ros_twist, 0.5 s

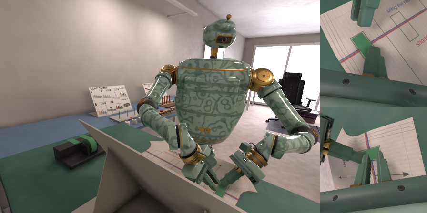R 528 40 43, -18 61 -77, 81 -36 -46, 13. L 479 77 19, 25 -67 -70, -93 -36 0, 0. Base. Camera 991 -26 404, -93 -26 -25, -28 96 5

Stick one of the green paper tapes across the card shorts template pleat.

right_twist: {linear: {x: -0.030, y: -0.163, z: 0.065}, angular: {x: 0.13, y: 0.04, z: -0.33}}
right_gripper: {position: 0.019}
left_twist: {linear: {x: 0.054, y: -0.024, z: 0.023}, angular: {x: 0.00, y: 0.00, z: 0.00}}
left_gripper: {position: 0.000}
cmd_vel: {linear: {x: 0.000, y: 0.000}, angular: {z: 0.000}}
